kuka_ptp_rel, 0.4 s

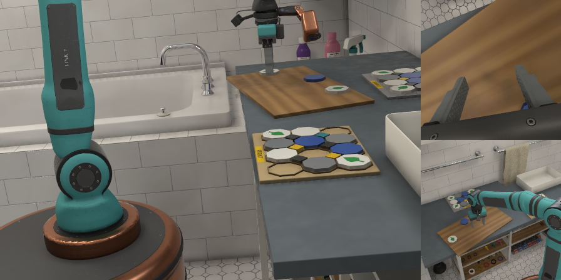R joints -1 -2 116 0 66 24, 609 9 71, 0 0 -100, 39 92 0, 65. Camera 16 -1504 415, 24 92 -32, 95 -29 -9

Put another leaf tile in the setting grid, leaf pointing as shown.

PTP_REL {A1 -8.18, A2 3.98, A3 -4.02, A4 -0.07, A5 -0.10, A6 -0.55}
